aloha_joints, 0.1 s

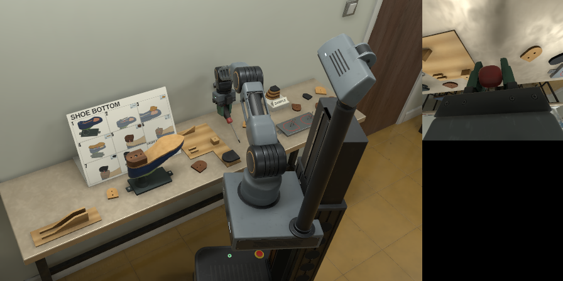R joints 82 56 69 -4 65 -17, 119 -538 85, -9 17 -98, -89 -45 0, 31. Torso joints 529. Base. Camera 423 998 1293, -12 -74 -67, -99 10 7
[1.440, 0.985, 1.207, -0.071, 1.135, -0.298, 0.33, 0.529, 0.000, 0.000, 0.000]

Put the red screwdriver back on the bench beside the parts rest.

[1.442, 1.043, 1.228, -0.034, 0.928, -0.314, 0.00, 0.529, 0.000, 0.000, 0.000]
